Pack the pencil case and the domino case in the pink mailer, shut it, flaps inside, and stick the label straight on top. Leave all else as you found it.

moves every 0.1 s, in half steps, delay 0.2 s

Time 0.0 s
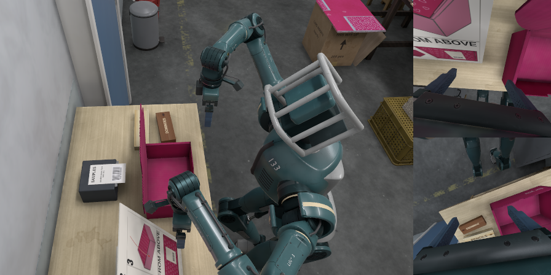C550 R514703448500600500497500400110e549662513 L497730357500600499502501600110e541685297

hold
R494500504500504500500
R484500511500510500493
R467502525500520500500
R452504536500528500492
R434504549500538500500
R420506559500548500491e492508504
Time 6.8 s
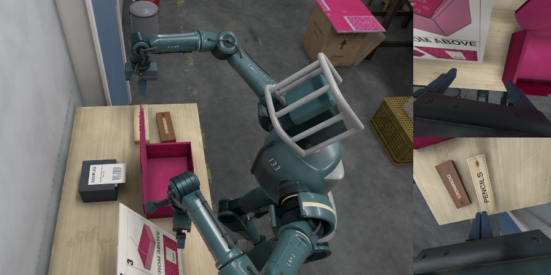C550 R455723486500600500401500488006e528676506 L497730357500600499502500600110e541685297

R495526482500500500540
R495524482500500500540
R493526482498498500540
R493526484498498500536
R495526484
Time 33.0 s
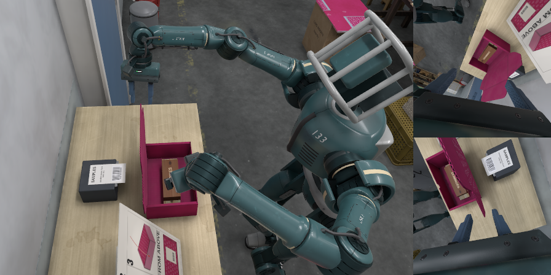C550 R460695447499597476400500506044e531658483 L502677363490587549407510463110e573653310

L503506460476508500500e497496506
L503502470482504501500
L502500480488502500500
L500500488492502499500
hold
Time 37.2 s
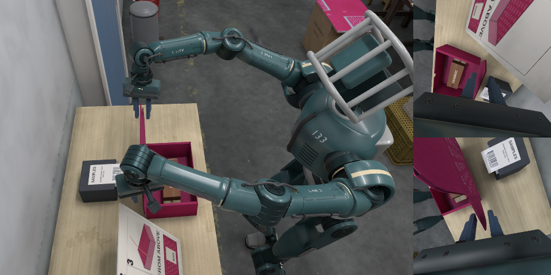C550 R460709444499597476400500505021e529663489 L470708365496599513404500471022e544665343

hold
hold
hold
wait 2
R510498502502506500506e510484514 L510500500500492500506
R518498501502514502500e515474529 L520500504500484500500
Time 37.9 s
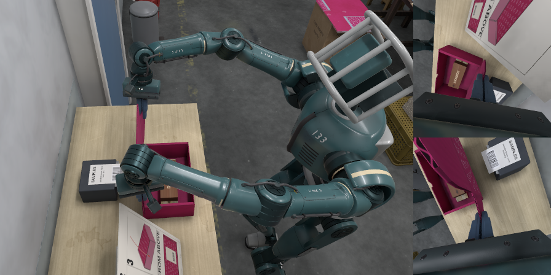C550 R460709444499597476400500505002e529663488 L469707365496599513404500472002e544664343

R520498500500524500500 L522500504500476498500
R517498497500534500500 L517500507500468498500e516482480
R515500495500542502500 L515500509500458500500
R519500493500546502500 L516500511500454500500
R520500491500548502500 L518500513502452500500
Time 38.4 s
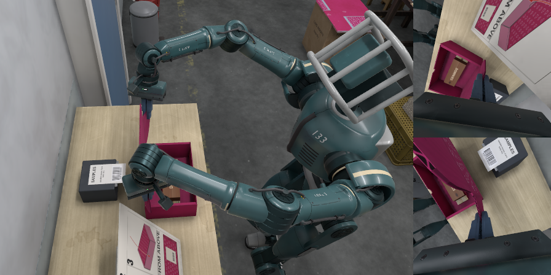C550 R464709444494597477402500522003e532658494 L473708366493599512410500456002e548661337

R520500489497550504500 L518502515502450502500
R521500487497550504500 L517502517502450502500
R519502487497550504500e515478507 L517502517502450502500
R519502485497548506500e513484508 L517502519503452505500
R519504485496548509500e511488508 L517504519503452507500
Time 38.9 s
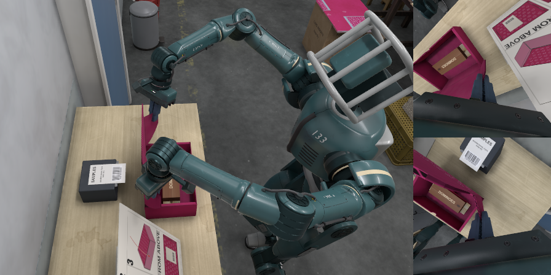C550 R469710442481596481422497562003e538650500 L477708369485599508439497421002e553656332

R519504483494548509500 L517506519505452509500
R519506483492548511500e513482498 L519506520504452511500
R519508483492546513500e511484498 L519508522506454513500
R521510483491544515500e507490497 L519510522507454516500
R521512483489544518500e505490495 L520512522509456518500
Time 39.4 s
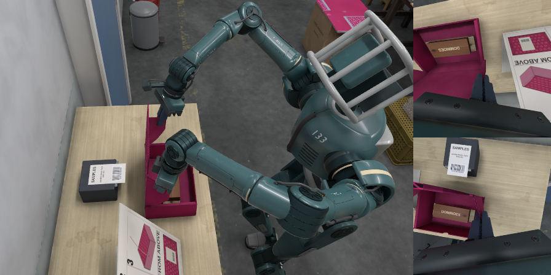C550 R475711439466593488458496591003e542646501 L482709374474596501480495402002e558649330

R523516486488540522500e503494496 L521518518508460524500
R526524490488530530500e501502506 L528524515507470532500e521478496
R529532495489520539500e494516513 L532532512503480539500e516496480
R529538499490510545500e485526514 L533540506501490543500e505516472
R526540503494504546500e476542510 L532542504498498544500e491534472
